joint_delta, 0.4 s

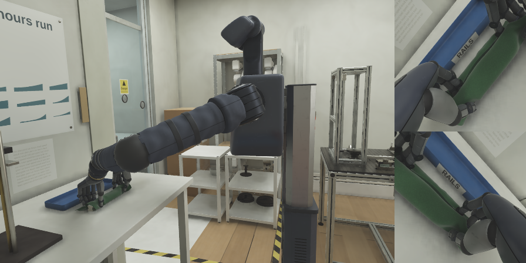R joints 70 15 -94 79 34 -64 75, 621 3 18, 4 -1 -100, 100 8 4, 7, tips 21 38 123, 28 74 129, 5 46 121, -13 51 122, -27 53 109. L joints 67 38 -85 80 58 -42 25, 644 163 17, 2 0 -100, -90 44 -1, 19, tips 25 -28 125, 21 -64 126, 5 -58 126, -12 -53 121, -27 -55 109. Torso joints 786. Base. Camera 1 976 421, 26 -95 -14, -97 -26 -4

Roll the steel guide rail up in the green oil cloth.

R500499498498505509490493t500536481i491458485m500497499r500497500l500497500 L499496500496502503498485t496456479i499526489m499515493r500501500l500501500 B500500500
